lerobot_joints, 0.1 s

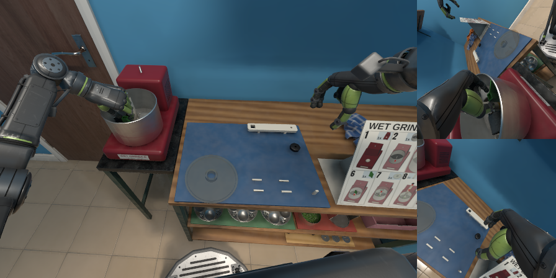R joints 91 90 -65 131 83 -82 43, 373 -345 330, 0 1 -100, 100 -2 0, 61, tips 15 9 124, 24 85 125, 6 85 126, -10 40 66, -22 39 60. L joints 63 31 -35 63 87 -92 -89, 590 206 200, 29 -9 -95, 24 97 -2, 15, tips 15 -26 124, 15 -68 125, 7 -44 70, -10 -40 62, -22 -39 56. Torso joints 415. Base. Head -9 50. Camera 99 -13 620, 63 -10 -77, -15 -99 0
{"right_j1.pos": 91.3, "right_j2.pos": 90.3, "right_j3.pos": -64.9, "right_j4.pos": 131.4, "right_j5.pos": 82.8, "right_j6.pos": -82.1, "right_j7.pos": 42.9, "right_grip.pos": 64, "right_thumb_x.pos": 14.8, "right_thumb_y.pos": 8.8, "right_thumb_z.pos": 124.5, "right_index_x.pos": 23.5, "right_index_y.pos": 84.9, "right_index_z.pos": 125.5, "right_middle_x.pos": 6.2, "right_middle_y.pos": 84.9, "right_middle_z.pos": 125.6, "right_ring_x.pos": -10.1, "right_ring_y.pos": 40.5, "right_ring_z.pos": 66.2, "right_little_x.pos": -21.7, "right_little_y.pos": 39.0, "right_little_z.pos": 59.9, "left_j1.pos": 62.6, "left_j2.pos": 30.6, "left_j3.pos": -35.2, "left_j4.pos": 63.1, "left_j5.pos": 87.0, "left_j6.pos": -92.3, "left_j7.pos": -88.8, "left_grip.pos": 15, "left_thumb_x.pos": 14.9, "left_thumb_y.pos": -25.9, "left_thumb_z.pos": 124.1, "left_index_x.pos": 15.1, "left_index_y.pos": -67.7, "left_index_z.pos": 125.2, "left_middle_x.pos": 6.7, "left_middle_y.pos": -43.6, "left_middle_z.pos": 69.5, "left_ring_x.pos": -9.9, "left_ring_y.pos": -40.4, "left_ring_z.pos": 61.8, "left_little_x.pos": -21.6, "left_little_y.pos": -39.4, "left_little_z.pos": 56.2, "t1.pos": 415.3, "forward.pos": 0.0, "left.pos": 0.0, "turn_left.pos": 0.0, "pan.pos": -8.8, "tilt.pos": 50.2}

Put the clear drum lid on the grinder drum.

{"right_j1.pos": 91.3, "right_j2.pos": 90.3, "right_j3.pos": -64.9, "right_j4.pos": 131.4, "right_j5.pos": 82.8, "right_j6.pos": -82.1, "right_j7.pos": 42.9, "right_grip.pos": 64, "right_thumb_x.pos": 14.6, "right_thumb_y.pos": 8.7, "right_thumb_z.pos": 124.5, "right_index_x.pos": 23.5, "right_index_y.pos": 84.7, "right_index_z.pos": 125.5, "right_middle_x.pos": 6.2, "right_middle_y.pos": 84.7, "right_middle_z.pos": 125.5, "right_ring_x.pos": -10.1, "right_ring_y.pos": 40.4, "right_ring_z.pos": 65.4, "right_little_x.pos": -21.4, "right_little_y.pos": 39.1, "right_little_z.pos": 59.7, "left_j1.pos": 64.7, "left_j2.pos": 30.7, "left_j3.pos": -34.7, "left_j4.pos": 65.7, "left_j5.pos": 87.4, "left_j6.pos": -94.2, "left_j7.pos": -84.4, "left_grip.pos": 39, "left_thumb_x.pos": 14.9, "left_thumb_y.pos": -10.1, "left_thumb_z.pos": 124.1, "left_index_x.pos": 15.1, "left_index_y.pos": -83.4, "left_index_z.pos": 125.2, "left_middle_x.pos": 5.7, "left_middle_y.pos": -43.8, "left_middle_z.pos": 73.4, "left_ring_x.pos": -9.9, "left_ring_y.pos": -39.9, "left_ring_z.pos": 64.4, "left_little_x.pos": -21.7, "left_little_y.pos": -39.6, "left_little_z.pos": 58.6, "t1.pos": 415.4, "forward.pos": 0.0, "left.pos": -0.1, "turn_left.pos": 0.0, "pan.pos": -8.7, "tilt.pos": 50.2}
